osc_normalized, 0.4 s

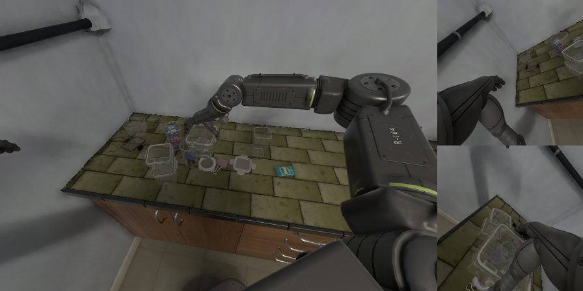R 548 -127 251, 0 0 -100, 58 81 0, 81, tips 13 -19 99, 18 98 99, 3 97 101, -10 96 99, -23 90 85. L 487 332 345, 0 0 -100, -100 0 0, 81, tips 12 28 93, 18 -106 93, 3 -107 94, -11 -107 91, -25 -101 75. Base. Head -21 45. Camera 130 -29 633, 66 -25 -71, -36 -93 0

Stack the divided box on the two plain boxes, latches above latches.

[0.201, 0.525, 0.129, 0.001, 0.001, 0.344, -1.00, 0.000, 0.000, 0.000, 0.000, 0.000, 0.000, 0.000, 0.000, 0.000, 0.000, 0.000, 0.000, 0.000, 0.000, 0.000, 0.000, 0.004, -0.001, 0.000, 0.000, 0.000, -1.00, 0.000, 0.000, 0.000, 0.000, 0.000, 0.000, 0.000, 0.000, 0.000, 0.000, 0.000, 0.000, 0.000, 0.000, 0.000, 0.000, 0.000, 0.000, 0.000, 0.000]
